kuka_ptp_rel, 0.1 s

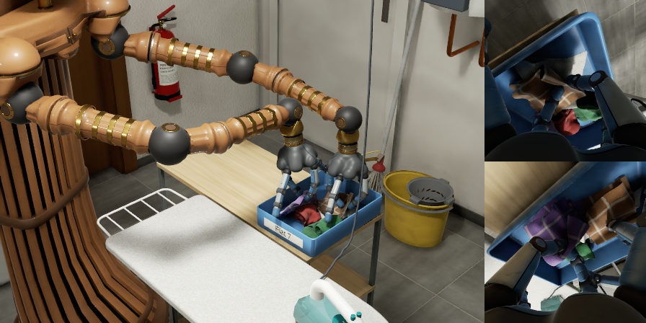R joints 4 83 -93 69 72 -83 82, 802 108 947, 20 -6 -98, 94 -27 21, 0, tips 0 -7 177, 146 0 157, 1 12 179, -146 0 157. L joints 19 80 -91 43 89 -75 -166, 925 172 901, 7 -14 -99, 98 -17 9, 11, tips 0 15 177, 139 0 161, 0 -16 179, -138 0 162. Torso joints 345. Base. Camera 1269 -1575 2124, -32 80 -52, 93 36 -2

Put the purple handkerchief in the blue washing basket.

L: GRIP(20.5)
L: SET_middle({middle_x -0.2, middle_y -2.5, middle_z 0.0})
